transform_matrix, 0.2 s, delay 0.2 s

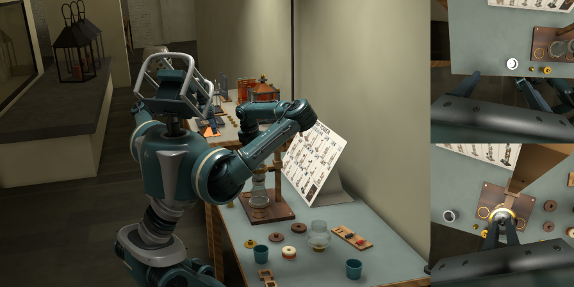R 368 -36 221, 22 -2 -97, 4 -100 3, 15. L 400 277 269, 20 -15 -97, -61 -79 0, 92. Base. Camera -712 -1252 897, 55 76 -35, 79 -61 -7
right matrix: 0.974 0.041 0.225 0.368 0.046 -0.999 -0.017 -0.036 0.224 0.027 -0.974 0.221; gripper: 0.015
left matrix: 0.768 -0.610 0.196 0.400 -0.592 -0.793 -0.148 0.277 0.246 -0.003 -0.969 0.269; gripper: 0.092
base: 0.000 0.000 0.000

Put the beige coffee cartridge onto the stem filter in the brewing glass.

right matrix: 0.974 0.041 0.225 0.368 0.046 -0.999 -0.017 -0.037 0.224 0.027 -0.974 0.250
left matrix: 0.768 -0.610 0.197 0.400 -0.592 -0.793 -0.148 0.277 0.246 -0.003 -0.969 0.269
